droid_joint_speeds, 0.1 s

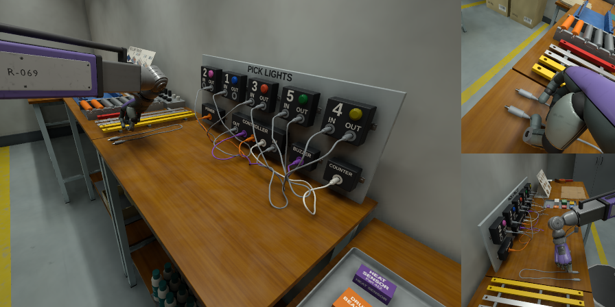R joints -24 80 111 37 -85 -66, 495 330 48, -34 -10 -94, -5 99 -9, 6, tips 17 30 104, 18 66 105, 6 36 86, -9 31 78, -18 32 70. Torso joints 693. Base. Camera 233 -510 390, 61 64 -46, 74 -67 6

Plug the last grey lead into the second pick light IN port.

[-0.05, -0.13, -0.045, 0.01, 0.14, -0.04, 0.95, 0.000, 0.011, 0.000, 0.002, -0.012, 0.002, 0.000, 0.000, 0.000, 0.000, 0.000, 0.000, 0.000, 0.000, 0.000, -0.001, 0.000, 0.000, 0.00]
